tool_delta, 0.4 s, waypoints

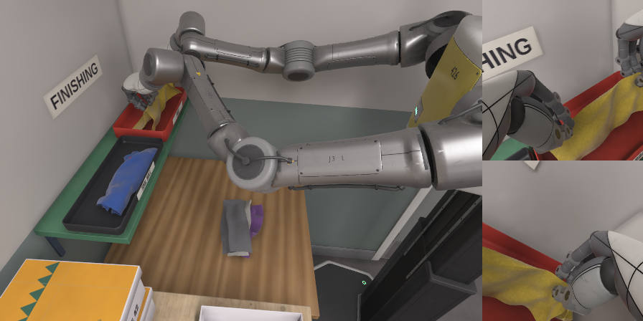R -258 448 922, -8 99 14, -93 -12 34, 0, tips 18 47 132, 25 60 135, 6 60 134, -11 56 131. L -271 446 762, 0 93 37, 94 12 -32, 0, tips 18 -48 132, 25 -57 134, 6 -59 135, -11 -54 131. Base. Camera 885, 3 66 75, 100 -4 0

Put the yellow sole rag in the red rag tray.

R501498511504498499500t501514494i498490496m500496498 L497503510496501498500t501486494i497508496m500506498r500500500
